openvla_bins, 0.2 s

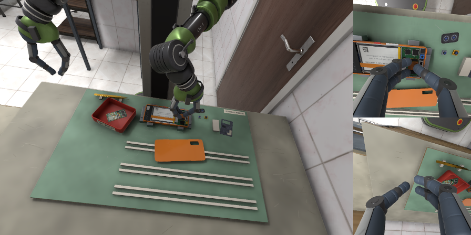R -384 -153 544, -5 75 66, 96 -15 25, 8, tips 0 -13 145, 12 12 147, -12 12 147. L 22 -15 612, -13 56 82, 99 14 5, 3, tips 0 11 146, 12 -9 147, -12 -10 147. Base. Camera 1388, 13 -56 -82

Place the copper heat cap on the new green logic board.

128 128 128 128 128 128 16 128 128 128 128 128 128 128 128 128 127 131 131 128 128 128 0 128 128 128 128 128 128 128 128 128 128 128 128
